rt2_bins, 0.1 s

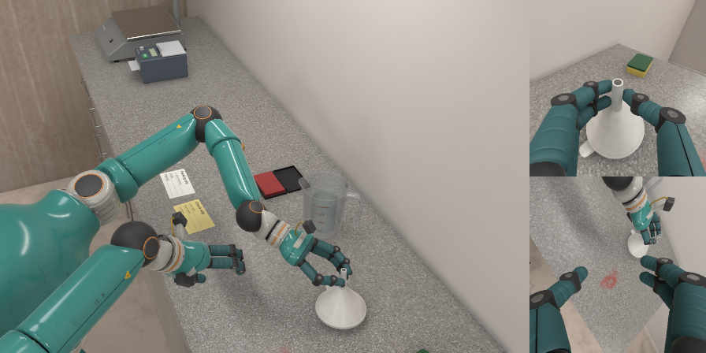R 456 102 1159, 29 61 -74, 82 25 52, 67, tips 0 -48 146, 12 36 147, -12 36 147. L 649 293 1026, 93 -10 -36, -11 -99 -1, 11, tips 0 14 145, 12 -13 147, -12 -15 147. Camera 779 -524 1914, -28 74 -61, 93 36 1

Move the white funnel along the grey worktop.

0 143 133 121 154 140 112 155 128 130 128 128 127 128 128 127 128 128 128 124 128 127 127 255 128 128 128 128 128 128 128 128 128
